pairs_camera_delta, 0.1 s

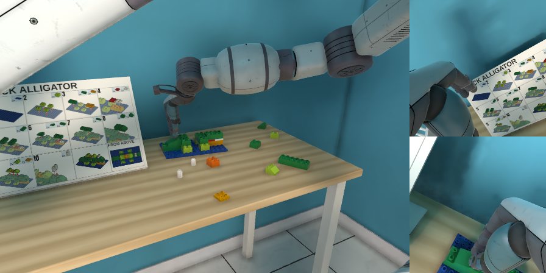R -108 -18 1092, -3 92 40, -32 -39 86, 0, tips 21 48 154, 25 65 155, 9 54 93. L -413 -190 647, -1 93 37, 53 32 -78, 119, tips 21 14 152, 30 -130 154, 6 -130 154. Base. Camera 1199, 1 -93 -37

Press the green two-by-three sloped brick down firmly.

R: position x=+0 y=+5 z=+2 rotation rx=+0.0 ry=-0.2 rz=+0.0 thumb thumb_x=+0 thumb_y=+4 thumb_z=-1 index index_x=+0 index_y=-3 index_z=-1 middle middle_x=+0 middle_y=+0 middle_z=-4 | base forward=+0 left=+0 turn_left=+0.0
